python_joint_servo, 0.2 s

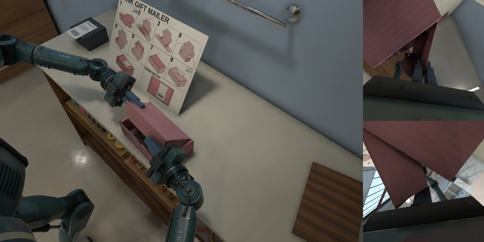R joints 38 49 -52 101 -41 46 -127, 448 -67 117, 7 99 -12, -72 -3 -69, 0. L joints 65 50 -84 96 -14 35 -147, 491 51 128, 15 -98 -13, 68 0 73, 7. Torso joints 355. Base. Camera 271 -449 771, 36 47 -80, 79 -62 0
right.servo_j([0.666, 0.860, -0.906, 1.757, -0.716, 0.804, -2.220])
right.gripper.move(0.000)
left.servo_j([1.135, 0.876, -1.467, 1.673, -0.248, 0.603, -2.558])
left.gripper.move(0.007)
torso.move(0.355)
base.move(0.000, 0.000, 0.000)

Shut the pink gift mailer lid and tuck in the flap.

right.servo_j([0.632, 0.857, -0.907, 1.746, -0.723, 0.801, -2.251])
left.servo_j([1.036, 0.882, -1.389, 1.695, -0.281, 0.598, -2.742])
left.gripper.move(0.000)
